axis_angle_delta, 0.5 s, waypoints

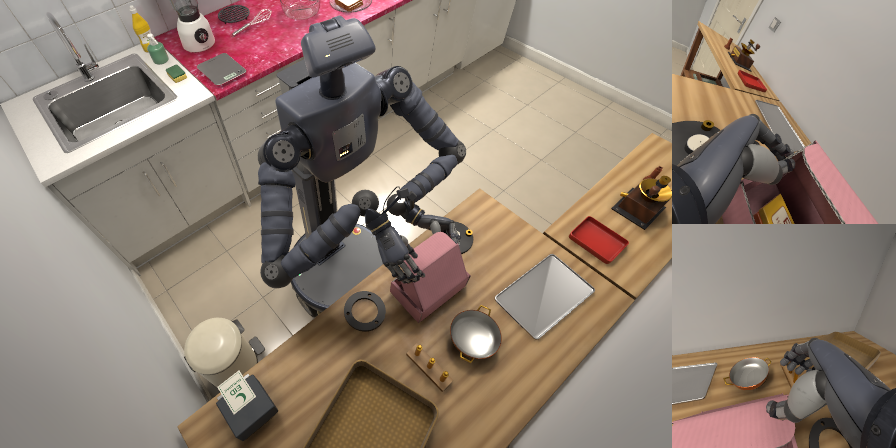R 528 -117 237, 49 38 -79, 79 -57 22, 58, tips 15 10 125, 21 83 125, 4 83 126, -12 83 122, -28 86 109. L 528 58 133, 90 -38 -21, -38 -92 1, 0, tips 16 -37 124, 21 -51 126, 5 -51 124, -13 -49 122, -28 -50 109. Base. Camera 827 -590 1220, -46 33 -82, 64 77 -5

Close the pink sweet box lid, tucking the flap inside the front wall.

right position: -0.2 9.9 -1.2; rotation: -0.64 0.50 0.58 33.0; gripper: 5.7; thumb: 0.0 0.0 0.0; index: 0.0 0.1 0.0; ring: -0.1 0.0 0.0; little: 0.0 0.0 0.0
left position: 0.0 0.0 -0.1; rotation: -0.34 0.86 -0.39 0.3; thumb: 0.2 -1.8 -0.7; index: 0.0 0.6 -0.3; middle: -0.1 0.2 -0.1; ring: 0.1 0.4 -0.2; little: 0.0 0.0 0.0
base: 0.0 0.0 0.0
